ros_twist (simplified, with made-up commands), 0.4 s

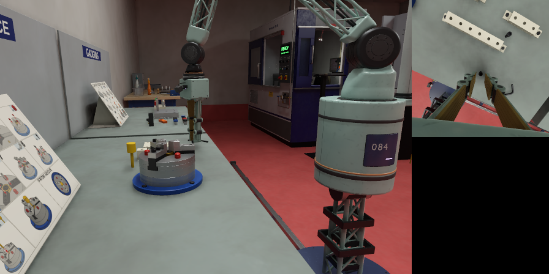R -181 -625 50, 0 0 -100, -95 -32 0, 29. Camera 977 -755 307, -96 15 -22, 15 99 -1

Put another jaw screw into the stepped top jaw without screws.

twist: {linear: {x: 0.001, y: 0.001, z: -0.005}, angular: {x: 0.00, y: 0.00, z: 0.00}}
gripper: {position: 0.000}
